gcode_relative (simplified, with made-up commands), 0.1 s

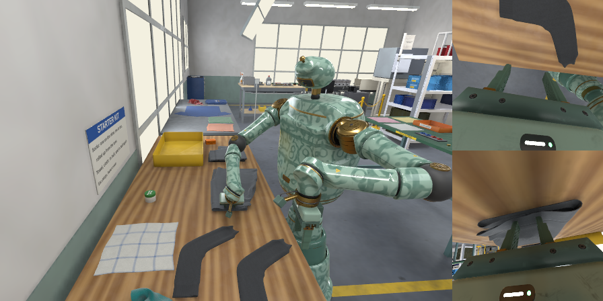R 395 -95 822, -16 -62 -77, 96 -26 1, 35. L 355 400 1020, -1 0 -100, -34 -94 1, 66. Base. Camera 775 879 1518, -32 -88 -36, -94 33 2

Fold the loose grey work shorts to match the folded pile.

G4 P0
